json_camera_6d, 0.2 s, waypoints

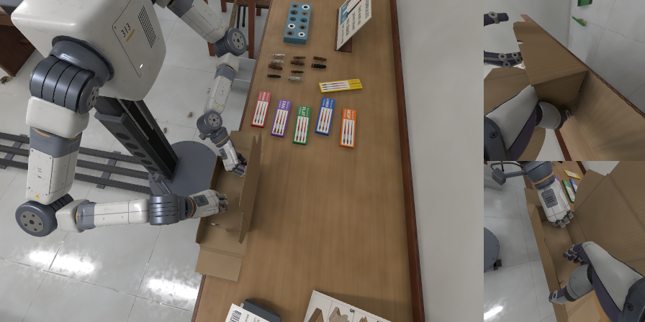R -115 153 804, -4 48 88, 85 -45 28, 82, tips 15 -1 125, 21 95 126, 4 96 126, -13 96 122, -27 93 108. L 25 21 926, 82 26 51, 15 -96 24, 0, tips 18 -43 122, 24 -56 125, 4 -55 124, -12 -54 120, -27 -56 109. Base. Camera 1676, -3 -42 -90
{"right": {"position": [-0.115, 0.153, 0.804], "rotation": [-0.524, -0.758, 0.388, 0.851, -0.445, 0.280], "gripper": 0.082, "thumb": [0.015, -0.001, 0.125], "index": [0.021, 0.095, 0.126], "middle": [0.004, 0.096, 0.126], "ring": [-0.013, 0.096, 0.122], "little": [-0.027, 0.093, 0.108]}, "left": {"position": [0.025, 0.021, 0.926], "rotation": [-0.550, 0.122, 0.826, 0.150, -0.959, 0.241], "gripper": 0.000, "thumb": [0.018, -0.043, 0.122], "index": [0.024, -0.056, 0.125], "middle": [0.004, -0.055, 0.124], "ring": [-0.012, -0.054, 0.120], "little": [-0.027, -0.056, 0.109]}, "base": [0.000, 0.000, 0.000]}

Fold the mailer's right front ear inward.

{"right": {"position": [-0.126, 0.155, 0.778], "rotation": [-0.477, -0.780, 0.404, 0.877, -0.454, 0.158], "gripper": 0.080, "thumb": [0.015, 0.002, 0.125], "index": [0.021, 0.095, 0.126], "middle": [0.004, 0.095, 0.126], "ring": [-0.013, 0.093, 0.122], "little": [-0.028, 0.094, 0.108]}, "left": {"position": [0.024, 0.023, 0.932], "rotation": [-0.556, 0.112, 0.824, 0.153, -0.960, 0.234], "gripper": 0.000, "thumb": [0.019, -0.069, 0.109], "index": [0.020, -0.038, 0.116], "middle": [0.004, -0.053, 0.123], "ring": [-0.012, -0.053, 0.120], "little": [-0.027, -0.056, 0.109]}, "base": [0.000, 0.000, 0.000]}
